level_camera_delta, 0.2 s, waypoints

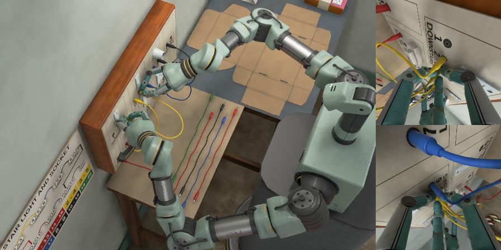R -138 1306 863, -86 48 -20, 44 46 -77, 8, tips 0 -13 147, 11 6 144, -10 4 143. L -185 1305 755, -43 52 74, -85 -50 -15, 8, tips 0 13 147, 10 -6 144, -10 -5 144. Base. Camera 1660, 0 87 49, 100 0 0

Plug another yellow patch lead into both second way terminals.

R499500501500500500492t500500500i491498495m508499496 L499500501500500500492t500500500i492503496m508502496
